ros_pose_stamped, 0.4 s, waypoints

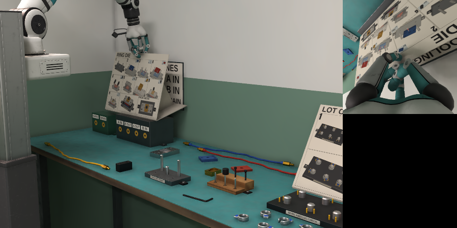R 753 72 402, 20 -4 -98, 95 -22 20, 4, tips 0 -4 144, -21 7 87, 6 11 144, -6 11 144, 14 5 112. Base. Camera -1005 -1432 531, 79 59 -18, 60 -80 -1
pose: {position: {x: 0.7534, y: 0.0721, z: 0.4017}, orientation: {x: 0.779, y: 0.619, z: 0.065, w: 0.077}}
gripper: {position: 0.0043}
thumb: {thumb_x: 0.0000, thumb_y: -0.0043, thumb_z: 0.1440}
index: {index_x: -0.0211, index_y: 0.0073, index_z: 0.0873}
middle: {middle_x: 0.0063, middle_y: 0.0115, middle_z: 0.1438}
ring: {ring_x: -0.0064, ring_y: 0.0115, ring_z: 0.1439}
little: {little_x: 0.0141, little_y: 0.0055, little_z: 0.1119}
base: {forward: 0.0000, left: 0.0000, turn_left: 0.000}

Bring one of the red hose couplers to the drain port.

pose: {position: {x: 0.7918, y: 0.0632, z: 0.3797}, orientation: {x: 0.780, y: 0.621, z: 0.050, w: 0.058}}
gripper: {position: 0.0000}
thumb: {thumb_x: 0.0000, thumb_y: 0.0134, thumb_z: 0.1309}
index: {index_x: -0.0198, index_y: 0.0068, index_z: 0.0933}
middle: {middle_x: -0.0008, middle_y: -0.0027, middle_z: 0.1348}
ring: {ring_x: 0.0008, ring_y: -0.0027, ring_z: 0.1348}
little: {little_x: 0.0205, little_y: 0.0068, little_z: 0.0989}
base: {forward: -0.0001, left: -0.0001, turn_left: 0.000}
